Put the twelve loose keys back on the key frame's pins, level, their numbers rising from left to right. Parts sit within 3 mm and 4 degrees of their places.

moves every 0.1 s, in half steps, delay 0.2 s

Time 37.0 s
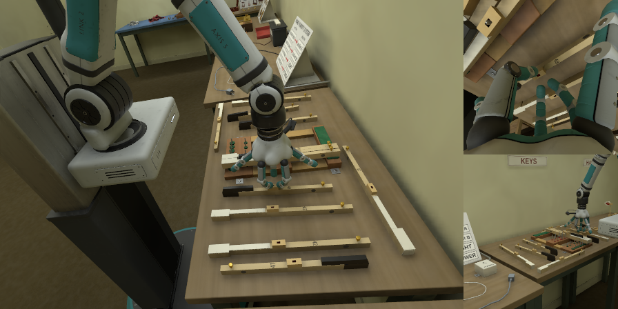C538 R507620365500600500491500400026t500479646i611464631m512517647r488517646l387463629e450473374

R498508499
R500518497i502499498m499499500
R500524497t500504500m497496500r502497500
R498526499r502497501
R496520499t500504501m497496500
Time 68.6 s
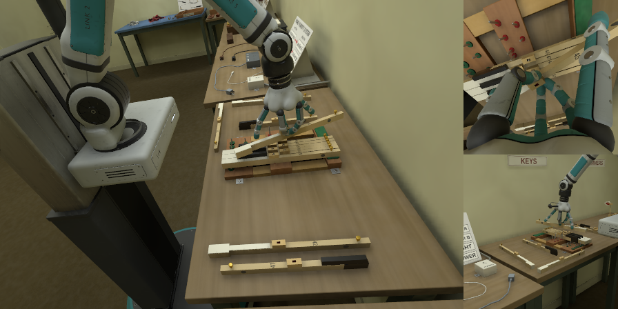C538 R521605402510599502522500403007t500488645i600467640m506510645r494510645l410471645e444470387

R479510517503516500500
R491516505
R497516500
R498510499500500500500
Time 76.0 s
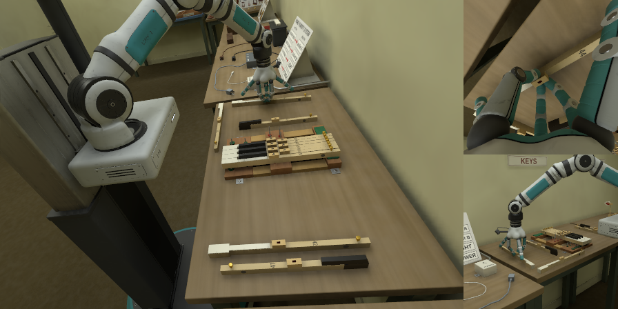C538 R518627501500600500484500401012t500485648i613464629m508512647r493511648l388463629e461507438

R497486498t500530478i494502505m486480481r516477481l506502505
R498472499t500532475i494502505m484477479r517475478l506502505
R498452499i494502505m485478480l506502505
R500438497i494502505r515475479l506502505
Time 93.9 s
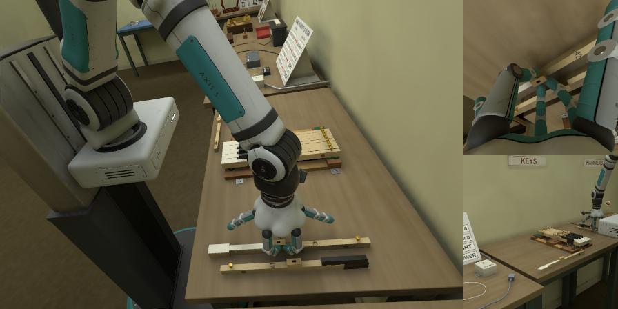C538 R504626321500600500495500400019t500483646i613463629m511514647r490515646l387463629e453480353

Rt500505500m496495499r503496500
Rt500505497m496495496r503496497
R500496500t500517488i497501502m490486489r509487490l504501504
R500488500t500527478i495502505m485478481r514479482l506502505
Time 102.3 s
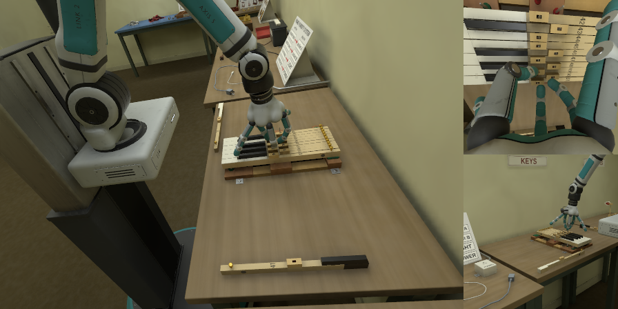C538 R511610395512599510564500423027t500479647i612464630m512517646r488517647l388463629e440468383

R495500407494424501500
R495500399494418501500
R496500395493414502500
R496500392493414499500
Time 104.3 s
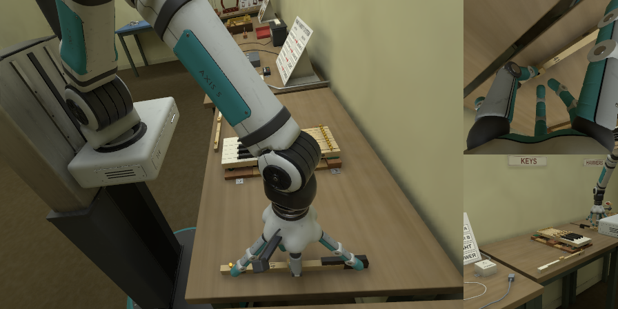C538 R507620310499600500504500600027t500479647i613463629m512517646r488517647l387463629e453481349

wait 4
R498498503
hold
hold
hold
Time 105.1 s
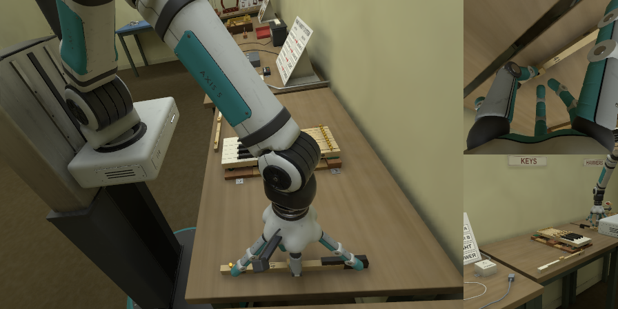C538 R507620310500600500504500600027t500479647i613463629m512517646r488517647l387463629e453481349

R497508500
R496518499t500502500m499499500r501498500
R496524499t500505500m497496500r503496500
R498524499r503496500
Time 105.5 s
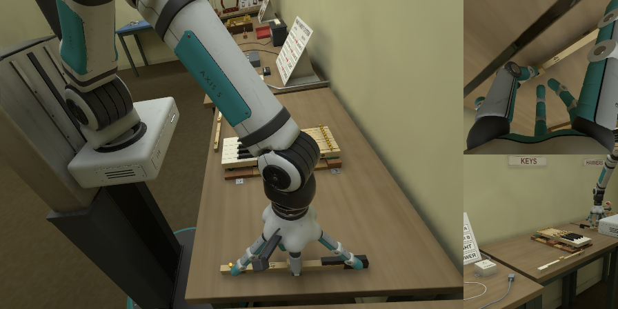C538 R507621310500600500504500600027t500479647i613463629m512517646r488517647l387463629e453481349

R497520500t500505500m497496500r503495500
R497512500t500505500m497496500r503495500
R497506500t500505500m497496500r503495500
Rt500500499m497495500r501499500
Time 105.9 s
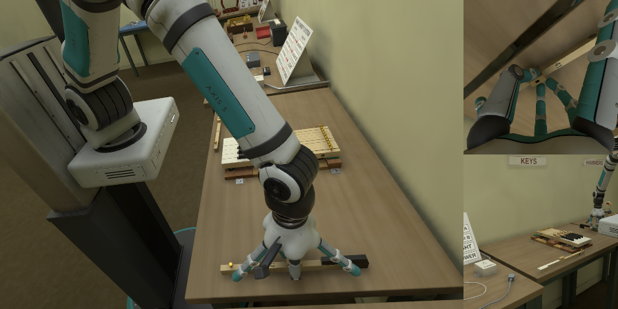C538 R507626310499600500504500600017t500484647i613463629m510514647r490513647l387463629e456484347

R499500502t500507496m497495497r504494496
R499498502t500520488i497501502m491487490r510485489l503501502
R499488502t500530478i494502505m486480482r515478481l506502505
R497474500t500532475i492503507m485477479r516476478l506502505
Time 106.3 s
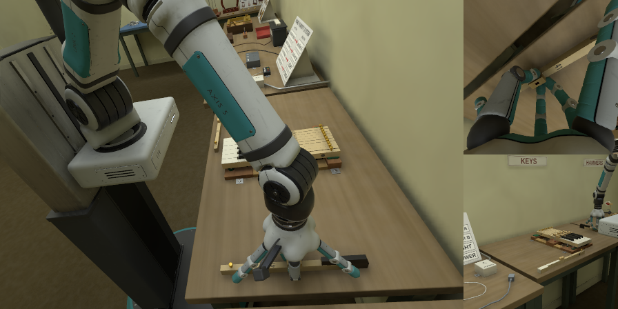C538 R507627310500600500504500600011t500485647i613463629m507511647r492511647l387463629e456484347

R497452500i494502505l506502505
R498438499t500530476i497501502m486477480r515476479l506502505
R500440500i498501501r515476480l506502505
R500454500r514476480l506502504
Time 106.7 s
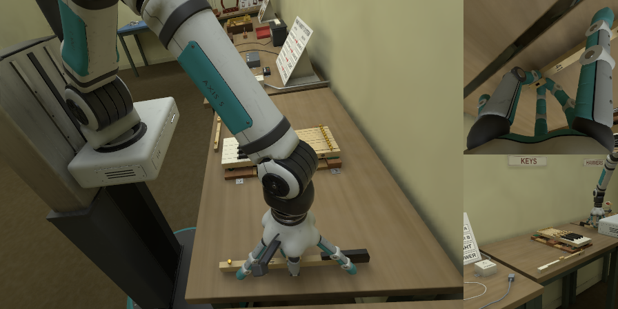C538 R507622310500600500504500600008t500488646i603467638m506510646r494510646l394465635e453482349

R499474502i501500499l506502504
hold
R497498500i503499498m487477481l506502503
hold
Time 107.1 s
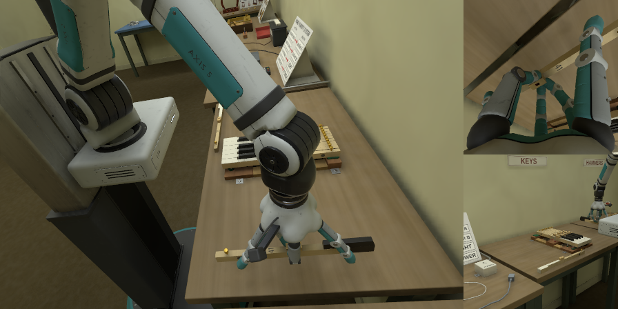C538 R507612310500600500504500600008t500488646i596469642m506510646r494510646l401468640e449477352

R499496502
R499488507500504500500l505502502
R499478517500514500500
R504468544500534500500
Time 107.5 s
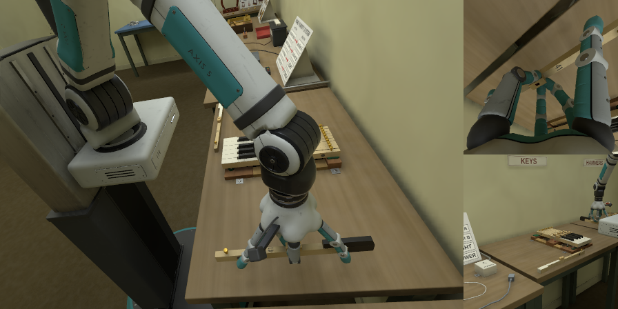C538 R507612310500600500504500600008t500488646i597469642m506510646r494510646l407470643e448477353

R507464569502554501500r513475480
R511474590502568504500
R510490600503578505500
R511498606503584505500
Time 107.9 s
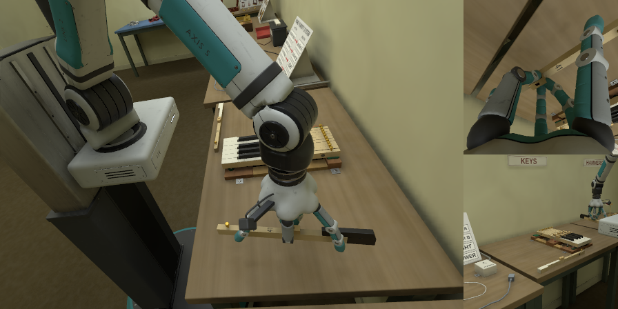C538 R508606319499600500528500596008t500488646i597469642m506510646r494510646l411471645e446474358

R511498608505586504500
R511496608505588504500
R511498608506588502500m488476480r512475480
R511498606504586501500
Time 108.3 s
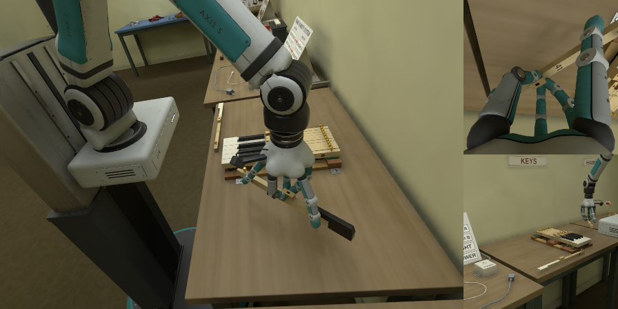C538 R511605341497600503577500563008t500488646i597469642m506510646r494510646l411471645e445471366

R511498606504584501500
R510498600503580500500
R510498597501578498500
R510498594501576498500
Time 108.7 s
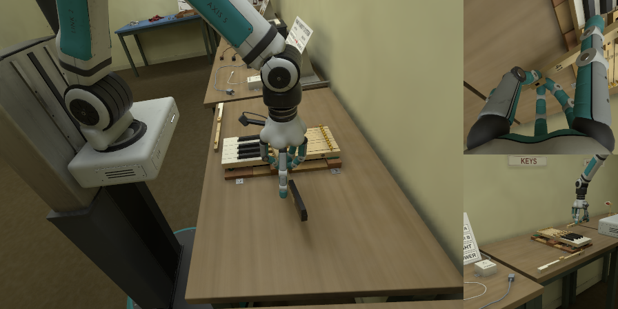C538 R514605365499600507600500504008t500488646i597469642m506510646r494510646l411471645e444470374

R509498591503574500500
R509498589503572500500
R510498587501572498500
R510498587500570500500
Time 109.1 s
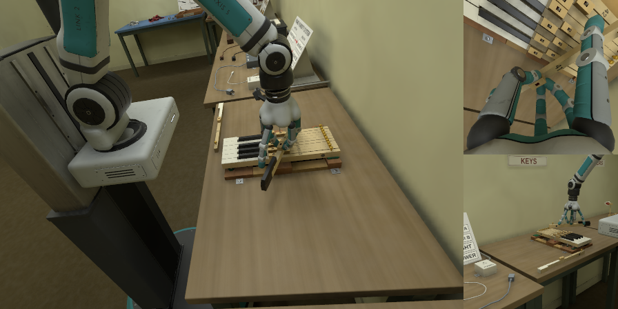C538 R516605386503600506586500450008t500488646i597469642m506510646r494510646l411471645e443469381

R509496586502570501500
R509496586503570500500m489476481r511474481
R507498585501568498500
R508498577501562498500
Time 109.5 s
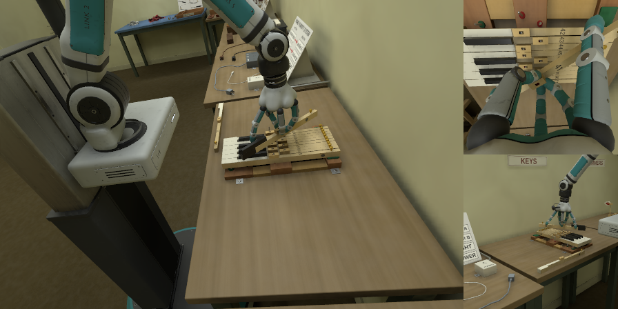C538 R519605405506600503549500413008t500488646i597469642m506510645r494510646l411471645e445470388

R506498563501552498500
R503504541501536498500
R501510521503520500500
R501514506
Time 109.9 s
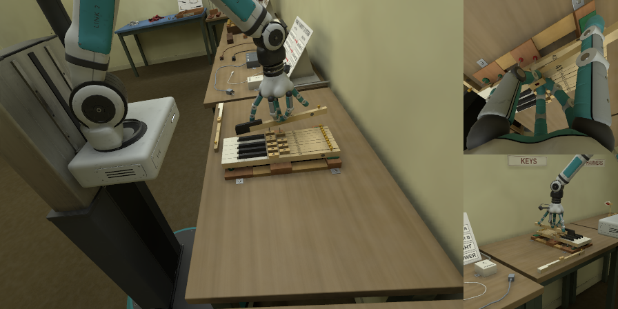C538 R521605421507600500506500400008t500488646i597469642m506510646r493509646l411471645e447472395

R498514499
R497510498
R497504498
R498500499
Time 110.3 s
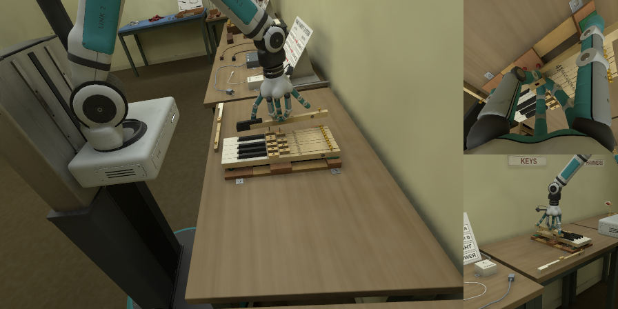C538 R521608424507600500497501400008t500488646i597469642m506510646r493509646l411471645e449474397

hold
Rm490475481r510474480
hold
hold
hold
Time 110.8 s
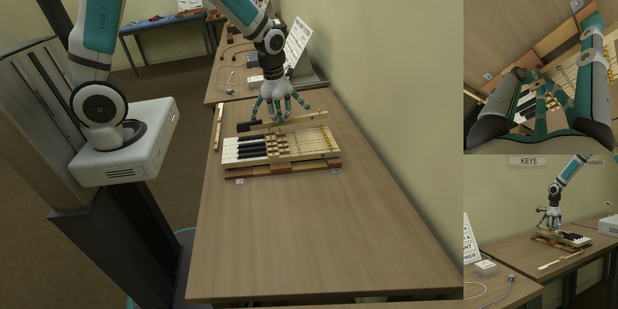C538 R521609424507600501497501400008t500487646i597469642m506510646r493509646l411471645e450474397

hold
R498498496
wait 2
R497500495499502494500
R495502493499502489500
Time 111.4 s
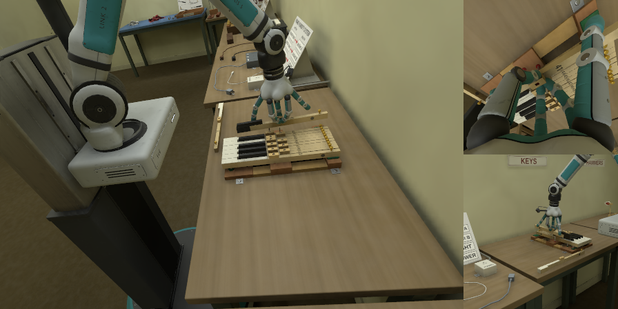C538 R521609424507600501498501400008t500487646i597469642m506510646r493509646l411471645e450474397

R494504495499502489500
R495506496m491475481r510474481
R497508498500498497500
R498510499500496497500
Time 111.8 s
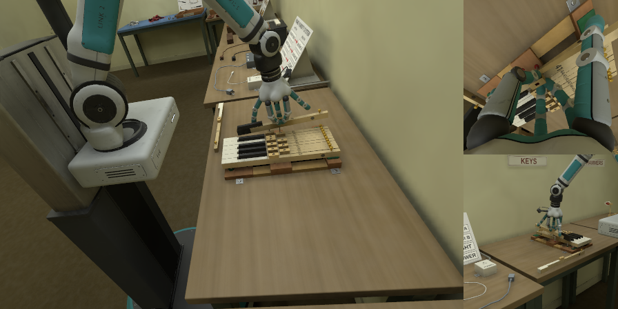C538 R521610423513599500496500400008t500487646i597469642m506510646r493509646l411471645e448473397

R498514499
R497518498501498498500
R497516498
R497514498
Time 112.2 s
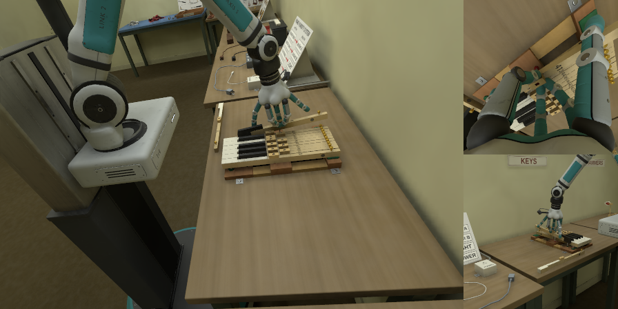C538 R521613424515599500498500400008t500487646i597469642m506510646r493509646l411471645e450474398

R497508498
R498504499
hold
Rt499531475m492475482r509474481
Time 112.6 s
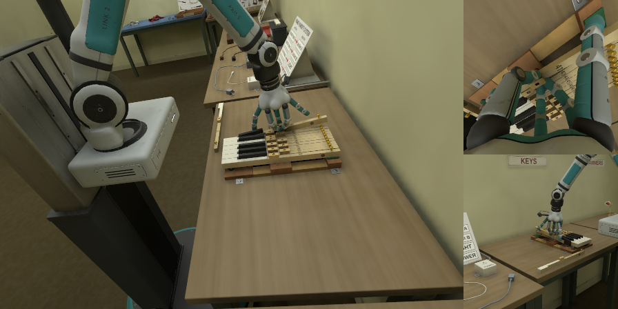C538 R521616423515599500498500400008t500487646i597469642m506510646r493509646l411471645e451475399

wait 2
Rt500517489i501500499m495487492r506487492
R497496498t500499500i501500500m499500500r500499500
R497494498m500501500r499500500
Ri501499499r499500500
R498494499t500501499m500500499r500500499
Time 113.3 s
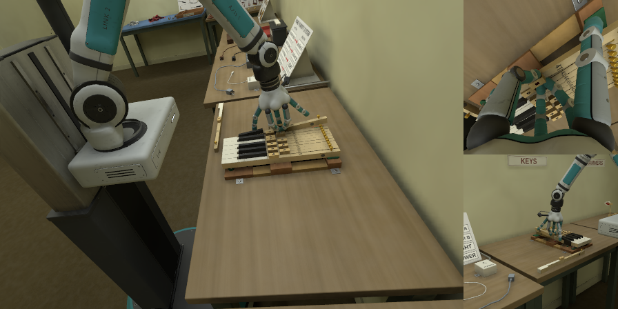C538 R521616423515599500498500400011t500485647i596469642m507511646r493510647l411471645e452475399

R498492499t500500499i501500500m501500499r499501499l498499499
R498482499t500496499i501500499m503504499r497504499l497499499
R497474498t500493499i508498494m505506500r495507499l487496493
R493472502500490500500t500495500i506498495r496506500l484495490
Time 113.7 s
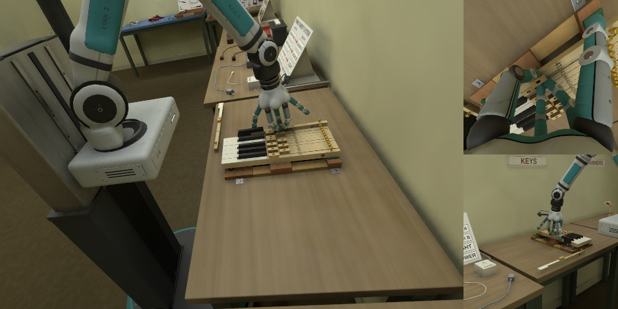C538 R521615424515599500498501400014t500484646i598468641m508512646r492512646l410471644e451475398

R488476506499476502500i514495489m503503501r497503501l485495490
R479484514499454502500t500500501i511496491r499501501l489496492
R470494522500432503500i508497494l493497494
R465498526500418503500i504499497l496499496
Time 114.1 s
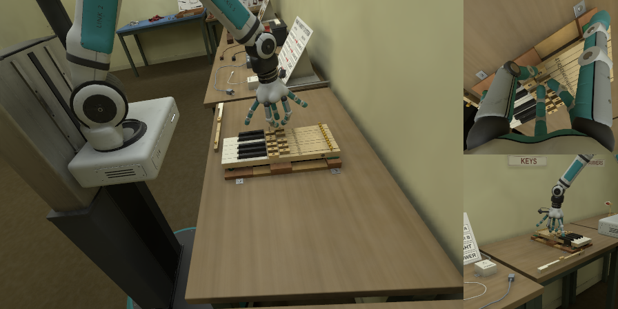C538 R518610425514599502517500401027t500478646i606466636m512517646r487518646l392465633e446472397

R461498527500410503500i504499497
R459498529499408502500i504499496l496499496
R459498529499408502500l496499496
R459498529499408502500i503499497
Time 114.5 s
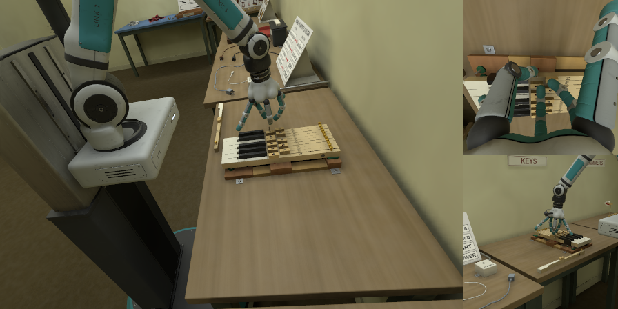C538 R511610431509599508567500425027t500479647i610465632m512517646r487518646l391465633e444471397

R459498529499408502500
R459498529497408500500
R461498530497408500500
R461498530497408500500
